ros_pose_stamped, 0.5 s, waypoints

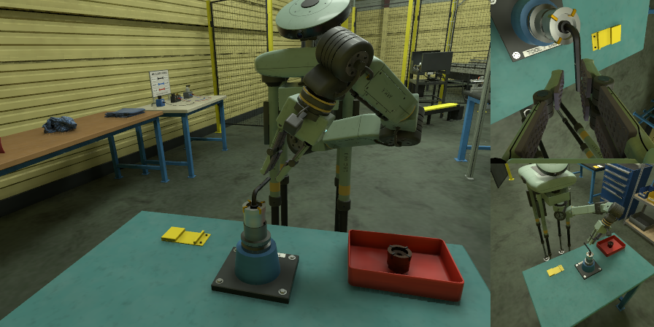R 719 -33 234, -13 -49 -86, -23 -83 50, 19. Base. Camera 1308 62 451, -91 -25 -32, -24 97 -5
pose: {position: {x: 0.7186, y: -0.0331, z: 0.2339}, orientation: {x: 0.957, y: -0.129, z: -0.033, w: 0.258}}
gripper: {position: 0.0190}
base: {forward: 0.0000, left: 0.0000, turn_left: 0.000}

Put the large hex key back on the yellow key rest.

pose: {position: {x: 0.7213, y: -0.0257, z: 0.2134}, orientation: {x: 0.849, y: -0.108, z: -0.057, w: 0.515}}
base: {forward: 0.0000, left: 0.0001, turn_left: 0.000}
